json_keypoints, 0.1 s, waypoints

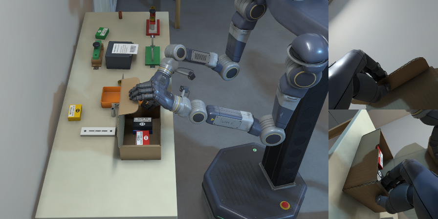R 540 -30 66, 56 7 -83, 30 91 28, 6, tips 15 35 124, 21 54 125, 4 57 126, -13 59 121, -28 51 109. L 614 59 226, 95 -24 -19, -18 5 -98, 0, tips 15 -38 124, 20 -51 125, 4 -52 124, -12 -51 121, -28 -57 109. Base. Camera 764 1081 1140, -18 -70 -69, -97 25 0
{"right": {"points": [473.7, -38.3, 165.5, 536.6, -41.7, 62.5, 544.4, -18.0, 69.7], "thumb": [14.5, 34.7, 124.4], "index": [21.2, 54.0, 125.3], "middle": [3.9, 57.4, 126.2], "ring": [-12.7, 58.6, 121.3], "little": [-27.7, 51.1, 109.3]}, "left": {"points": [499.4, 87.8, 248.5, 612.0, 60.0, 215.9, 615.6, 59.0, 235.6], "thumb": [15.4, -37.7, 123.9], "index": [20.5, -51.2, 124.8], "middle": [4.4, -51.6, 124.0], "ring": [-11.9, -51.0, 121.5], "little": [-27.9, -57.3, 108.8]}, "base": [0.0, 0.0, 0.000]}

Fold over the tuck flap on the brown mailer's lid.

{"right": {"points": [474.2, -38.3, 165.6, 538.0, -38.5, 63.4, 544.1, -20.3, 69.2], "thumb": [16.8, 49.3, 119.9], "index": [20.2, 47.5, 122.7], "middle": [4.5, 49.9, 123.0], "ring": [-12.6, 57.4, 121.1], "little": [-27.6, 51.0, 109.3]}, "left": {"points": [500.6, 87.8, 251.0, 612.8, 59.9, 217.3, 616.7, 59.0, 236.9], "thumb": [16.2, -48.9, 119.1], "index": [20.0, -44.7, 122.2], "middle": [4.6, -48.3, 122.5], "ring": [-11.3, -47.0, 119.6], "little": [-28.1, -57.3, 108.8]}, "base": [0.3, 0.1, 0.000]}
